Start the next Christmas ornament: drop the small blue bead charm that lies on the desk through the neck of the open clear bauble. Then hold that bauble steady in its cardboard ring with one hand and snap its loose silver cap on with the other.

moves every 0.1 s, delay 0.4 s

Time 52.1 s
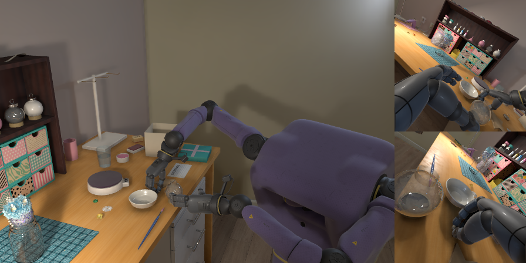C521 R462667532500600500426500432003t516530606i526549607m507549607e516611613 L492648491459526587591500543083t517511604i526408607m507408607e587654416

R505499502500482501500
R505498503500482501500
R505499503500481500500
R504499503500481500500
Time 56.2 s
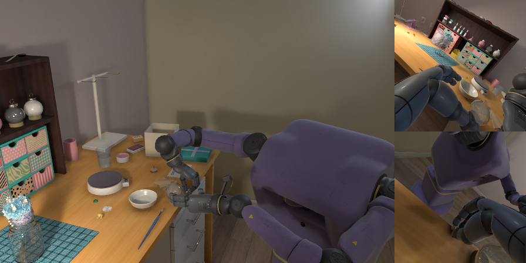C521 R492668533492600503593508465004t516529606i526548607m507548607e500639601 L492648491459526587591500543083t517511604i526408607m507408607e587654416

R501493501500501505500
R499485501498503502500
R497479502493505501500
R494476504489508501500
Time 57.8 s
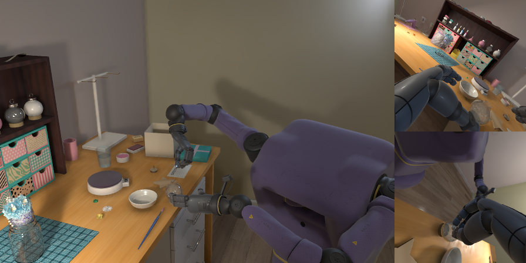C521 R483640535464587466569501428004t516529606i526548607m507548607e524617620 L492648491459526587591500543083t517511604i526408607m507408607e587654416

R500495488487498513500
R501495488487498513500
R501496489487497513500
R500496488487497513500
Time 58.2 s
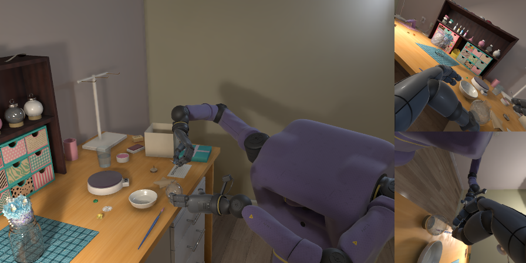C521 R482637530451570449571498430004t516529606i526548607m507548607e529619623 L492648491459526587591500542083t517511604i526408607m507408607e587654416

R499495488487498512500
R500496488487498512500e496519500
R500499489488498512500e494523499
R500502490489498511500e493524497
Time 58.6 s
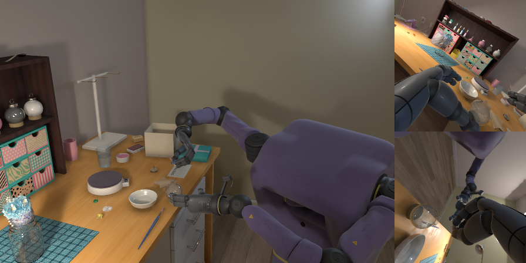C521 R481635525441547434574499433004t516529606i526548607m507548607e531624625 L492648491459526587591500543083t517511604i526408607m507408607e587654416

R501510493492498508500e495519497
R501518496496499505500e498517499
R501516498e498513499
R502511500e497508497
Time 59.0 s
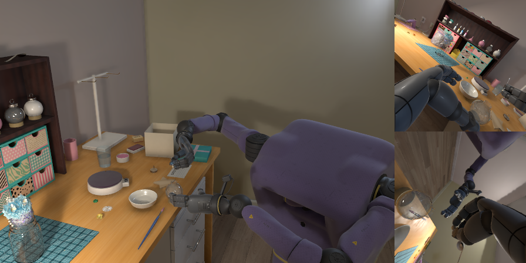C521 R481634519437523426576499435004t516529606i526548607m507548607e530633625 L492648491459526587591500543083t517511604i526408607m507408607e587654416

R501506500e498503499
R501501500
hold
hold
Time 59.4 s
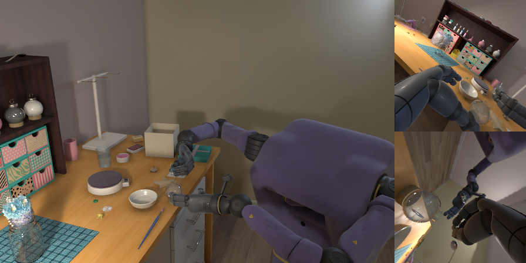C521 R481641518437517425577500436004t516529606i526548607m507548607e531639625 L492648491459526587591500543083t517511604i526408607m507408607e587654416

hold
R501500501498500501500
R502503501496501501500
R503505503495502501500e505515501
R503507503494502502500e506520501
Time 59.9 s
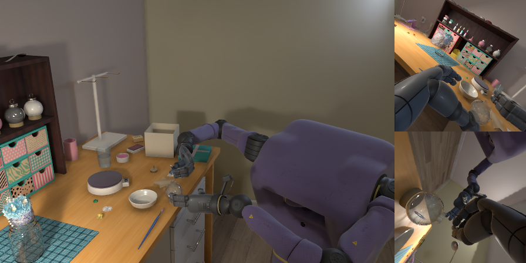C521 R480642518437518425577500436004t516529606i526548607m507548607e531639625 L492648491459526587591500543083t517511604i526408607m507408607e587654416

R503506502494502502500e506518499
R503505501496502501500e504514498
hold
R502498501
